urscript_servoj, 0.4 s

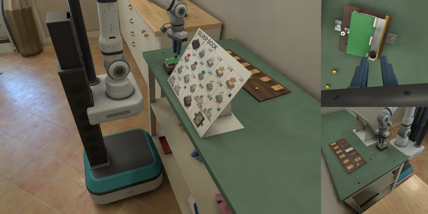R joints -5 -5 127 0 57 166, 398 28 942, 1 0 -100, -33 95 -1, 20. Torso joints 359. Base. Camera -38 -1033 1506, 23 73 -64, 95 -31 -1
servoj([-0.0861, -0.0820, 2.2164, -0.0040, 0.9988, 2.8975])
rq_move(209)
set_torso([0.359])
set_base([0.000, 0.000, 0.0000])

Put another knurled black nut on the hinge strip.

servoj([-0.1747, 0.0964, 1.9874, -0.0049, 1.0569, 2.3679])
rq_move(190)
